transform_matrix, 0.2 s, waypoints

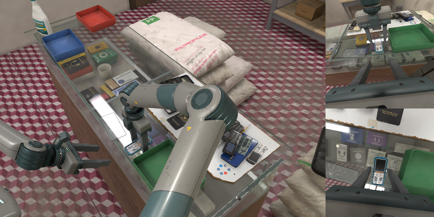R 612 -122 12, 0 0 -100, -68 -73 0, 66. L 498 -11 67, 54 -51 -67, -69 -73 0, 68. Camera -62 -363 934, 68 14 -72, 17 -99 -4
right matrix: 0.729 -0.685 -0.002 0.612 -0.684 -0.729 0.002 -0.122 -0.003 0.000 -1.000 0.012; gripper: 0.066
left matrix: 0.481 -0.688 0.544 0.498 -0.460 -0.726 -0.511 -0.011 0.746 -0.004 -0.666 0.067; gripper: 0.068

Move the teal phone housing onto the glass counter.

right matrix: 0.749 -0.662 -0.003 0.613 -0.662 -0.749 0.000 -0.123 -0.003 0.002 -1.000 0.015
left matrix: 0.482 -0.688 0.543 0.503 -0.461 -0.726 -0.511 -0.017 0.746 -0.004 -0.666 0.070
